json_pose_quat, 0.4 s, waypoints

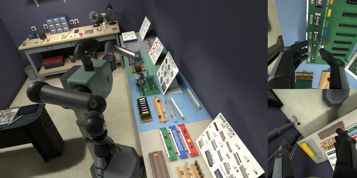R 429 -522 452, 0 0 -100, 0 100 0, 126, tips 0 -75 145, 23 74 147, 0 74 147, -23 74 147. L 181 553 71, 1 0 -100, 88 47 1, 32, tips 0 30 149, 23 -19 147, 0 -20 147, -23 -19 147. Base. Camera 789 -895 1188, -35 73 -59, 93 34 -13
{"right": {"position": [0.429, -0.522, 0.452], "rotation": [0.001, 0.000, -1.000, 0.000], "gripper": 0.126, "thumb": [0.000, -0.075, 0.145], "index": [0.023, 0.074, 0.147], "middle": [0.000, 0.074, 0.147], "ring": [-0.023, 0.074, 0.147]}, "left": {"position": [0.181, 0.553, 0.071], "rotation": [0.004, 0.517, 0.856, 0.005], "gripper": 0.032, "thumb": [0.000, 0.030, 0.149], "index": [0.023, -0.019, 0.147], "middle": [0.000, -0.020, 0.147], "ring": [-0.023, -0.019, 0.147]}, "base": [0.000, 0.000, 0.000]}

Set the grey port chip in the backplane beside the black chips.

{"right": {"position": [0.429, -0.523, 0.451]}, "left": {"position": [0.282, 0.453, 0.086], "rotation": [0.002, 0.502, 0.865, -0.001], "gripper": 0.024, "thumb": [0.000, 0.022, 0.145], "index": [0.023, -0.020, 0.147], "middle": [0.000, -0.019, 0.147]}, "base": [0.000, 0.000, 0.001]}
